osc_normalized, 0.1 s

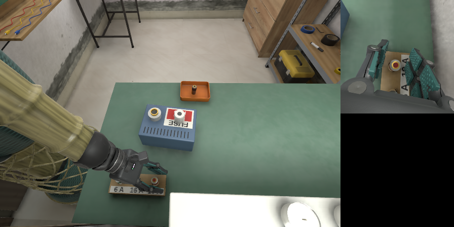R 710 -235 66, 62 -12 -77, -18 -98 0, 44. Camera 773 -338 599, -5 56 -83, 100 5 -3

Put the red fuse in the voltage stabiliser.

[0.005, -0.002, -0.008, 0.001, 0.007, -0.002, 0.93]
